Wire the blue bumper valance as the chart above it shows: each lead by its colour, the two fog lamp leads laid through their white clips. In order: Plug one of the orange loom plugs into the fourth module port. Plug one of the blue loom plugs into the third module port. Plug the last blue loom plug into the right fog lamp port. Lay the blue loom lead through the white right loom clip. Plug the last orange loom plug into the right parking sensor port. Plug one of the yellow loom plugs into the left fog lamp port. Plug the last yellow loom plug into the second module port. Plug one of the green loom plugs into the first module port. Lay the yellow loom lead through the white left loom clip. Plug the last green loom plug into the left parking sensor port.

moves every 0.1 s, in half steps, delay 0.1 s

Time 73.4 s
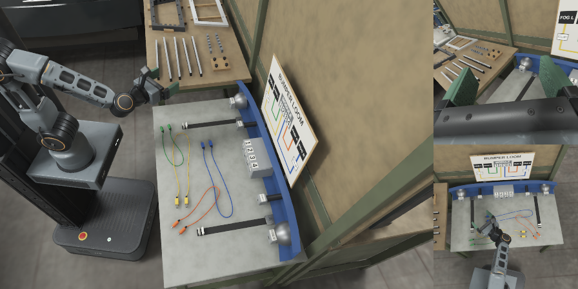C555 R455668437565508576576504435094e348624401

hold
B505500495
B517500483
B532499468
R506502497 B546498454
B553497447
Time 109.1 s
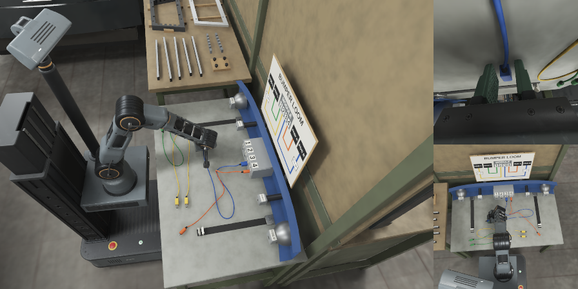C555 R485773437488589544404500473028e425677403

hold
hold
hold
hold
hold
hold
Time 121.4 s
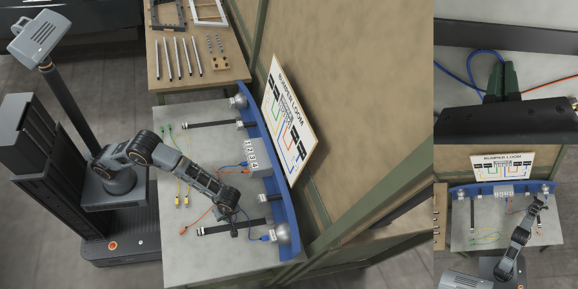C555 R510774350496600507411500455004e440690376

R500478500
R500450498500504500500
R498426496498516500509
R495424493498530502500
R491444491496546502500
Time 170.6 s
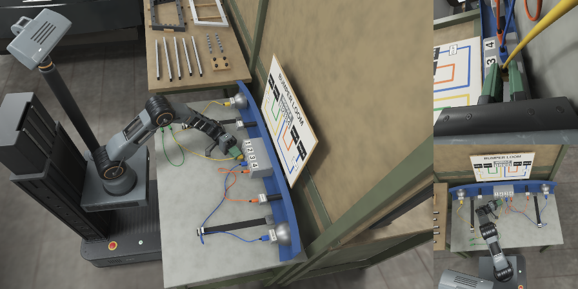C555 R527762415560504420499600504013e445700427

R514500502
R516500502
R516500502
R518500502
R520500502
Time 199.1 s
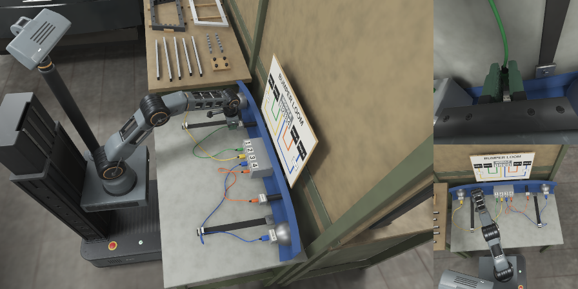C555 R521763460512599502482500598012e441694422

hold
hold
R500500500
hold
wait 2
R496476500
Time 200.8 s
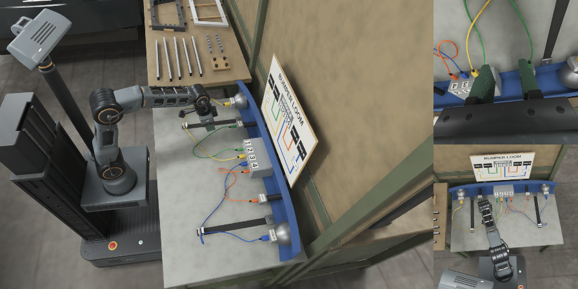C555 R490734436526596506482499598042e400669401

R422454427503500490505
R424454427501500490500
R425456429501500490503
R433460436503500492500
R443468449501500492500
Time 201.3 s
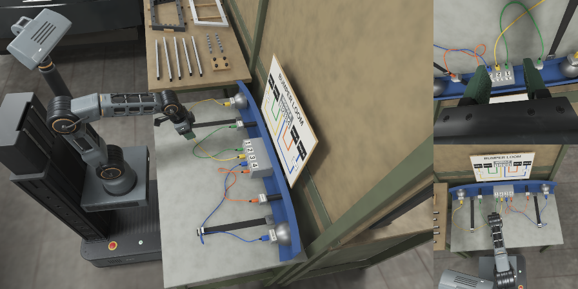C555 R470723418535593509481497598050e371670391

R467482470
R489492489500500500500
R502500498
hold
hold
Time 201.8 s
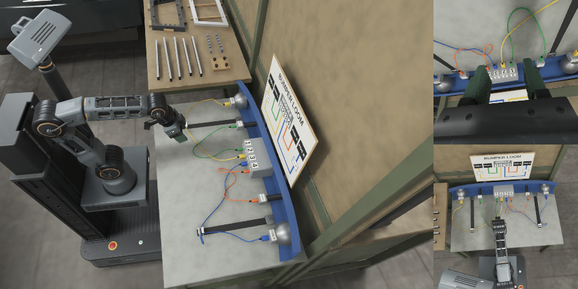C555 R466720414537593509481498598050e365672390

R500500500
hold
hold
hold
hold
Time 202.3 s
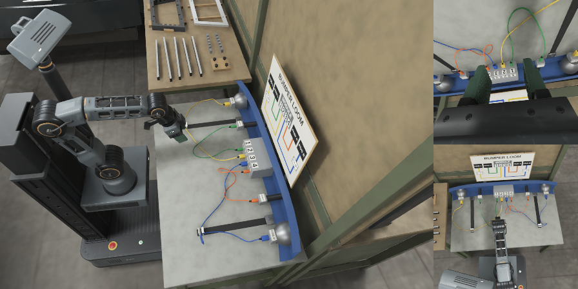C555 R466720414537593509481498598050e365672390

hold
hold
hold
hold
hold
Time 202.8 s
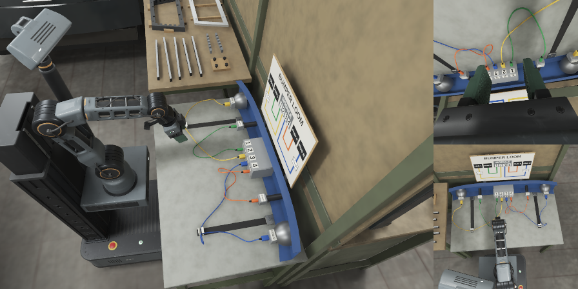C555 R466720414537593509481498598050e365672390

done
